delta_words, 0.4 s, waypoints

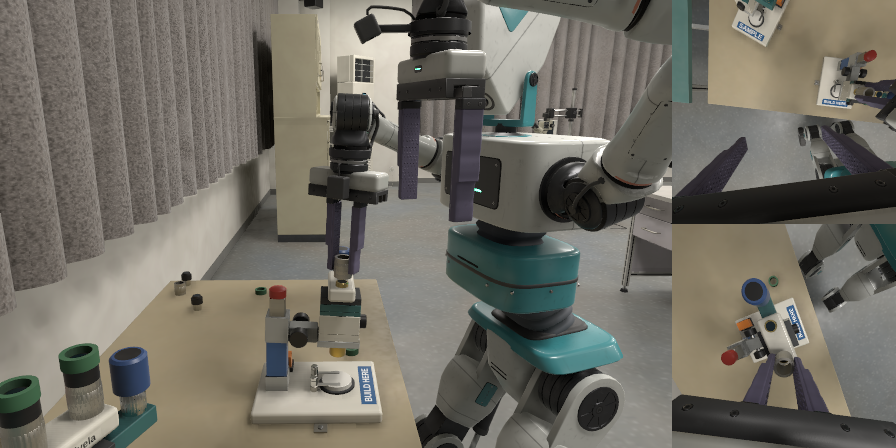R 12 263 783, -5 100 -1, 87 4 -49, 30. L 117 106 565, 0 100 0, -27 0 96, 128. Base. Camera 1284, 0 24 97, 100 0 0

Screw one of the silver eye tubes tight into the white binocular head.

R left 1 down 7 tipaway 1 close 30 L right 0 B500500500
